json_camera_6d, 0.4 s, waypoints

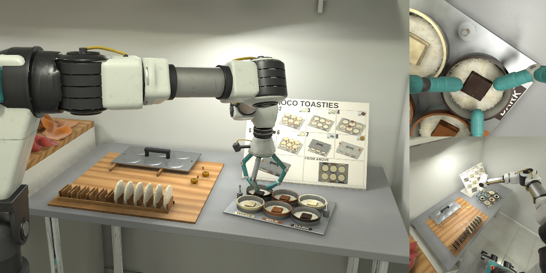R 177 190 1466, -1 95 32, 37 -29 88, 39, tips 0 -26 167, 23 13 168, -23 13 167. Base. Camera 1421, 1 -95 -32
{"arm": {"position": [0.177, 0.190, 1.466], "rotation": [-0.928, -0.130, 0.349, 0.372, -0.294, 0.881], "gripper": 0.039, "thumb": [0.000, -0.026, 0.167], "index": [0.023, 0.013, 0.168], "middle": [-0.023, 0.013, 0.167]}, "base": [0.000, 0.000, 0.000]}

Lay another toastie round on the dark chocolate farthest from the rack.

{"arm": {"position": [0.158, 0.075, 1.424], "rotation": [-0.928, -0.130, 0.349, 0.373, -0.294, 0.880], "gripper": 0.039, "thumb": [0.000, -0.026, 0.167], "index": [0.023, 0.013, 0.167], "middle": [-0.023, 0.013, 0.167]}, "base": [0.000, 0.000, 0.000]}
